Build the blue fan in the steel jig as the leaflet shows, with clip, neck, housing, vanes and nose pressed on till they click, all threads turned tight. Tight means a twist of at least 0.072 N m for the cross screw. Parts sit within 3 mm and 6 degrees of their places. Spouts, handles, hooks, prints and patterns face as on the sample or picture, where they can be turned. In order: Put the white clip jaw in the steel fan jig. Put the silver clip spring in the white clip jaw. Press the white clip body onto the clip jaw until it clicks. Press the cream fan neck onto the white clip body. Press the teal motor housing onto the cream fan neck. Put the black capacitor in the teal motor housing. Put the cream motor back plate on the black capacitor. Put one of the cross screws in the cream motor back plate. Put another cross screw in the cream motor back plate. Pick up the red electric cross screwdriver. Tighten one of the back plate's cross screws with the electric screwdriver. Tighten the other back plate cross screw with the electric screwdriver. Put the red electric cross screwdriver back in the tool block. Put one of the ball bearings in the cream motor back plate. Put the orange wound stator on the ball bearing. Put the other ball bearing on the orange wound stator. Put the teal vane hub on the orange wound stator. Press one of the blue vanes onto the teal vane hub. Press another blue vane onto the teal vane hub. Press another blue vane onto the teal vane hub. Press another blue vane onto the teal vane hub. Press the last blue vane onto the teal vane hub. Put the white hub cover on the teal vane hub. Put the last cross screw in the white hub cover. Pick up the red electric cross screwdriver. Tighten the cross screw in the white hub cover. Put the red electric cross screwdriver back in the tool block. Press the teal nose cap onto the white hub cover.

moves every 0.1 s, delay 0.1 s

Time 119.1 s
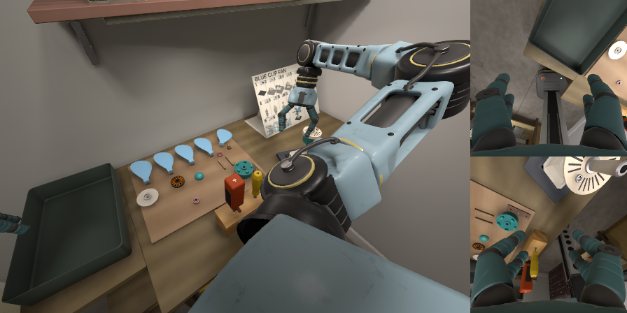C546 R546595374493594467592494462066t518459631i519542631m481540631r481459631e575532320 L391582273500600500547500588112t519566631i519434631m481434631r481566631e402537198 E438545

R437489450494467504500t500502500i500498500m500498500r500502500
R440490445493467503500t500502500i500497500m500497500r500502500
R443490442493467502500t500507499i500492499m500492499r500508499
R447490438492466501500t500501500i500498500m500498500r500502500e482504523
R450490436493466501500t500501500i500499500r500501500e477504526
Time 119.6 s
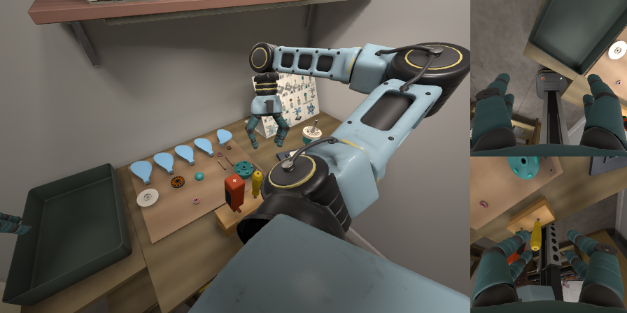C546 R519591353508591459599496512052t518466631i519534631m481533631r481466631e572534325 L392583273500600500547500588112t519566631i519434631m481434631r481566631e402537198 E438545

R454492437493469501500t500499500e472505529
R459495441493473500500e468508531
R468499452494481500500e470508527
R478504465496489500500e477506519
R488505479498495501500e487503510
